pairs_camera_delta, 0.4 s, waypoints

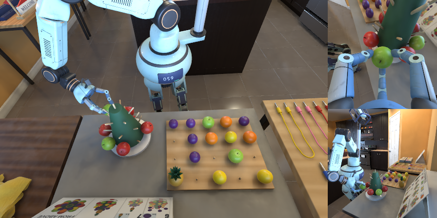R -261 -3 719, 77 60 21, -58 80 -17, 45, tips 0 -31 146, 26 15 146, -27 15 146. Base. Camera 1426, -7 -60 -80

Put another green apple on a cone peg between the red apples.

position x=+4 y=+7 z=+2 rotation rx=-0.2 ry=-0.1 rz=+0.3 grip=-15 thumb thumb_x=+0 thumb_y=+17 thumb_z=-6 index index_x=-21 index_y=-12 index_z=-10 middle middle_x=+21 middle_y=-13 middle_z=-10 | base forward=+0 left=+0 turn_left=+0.0
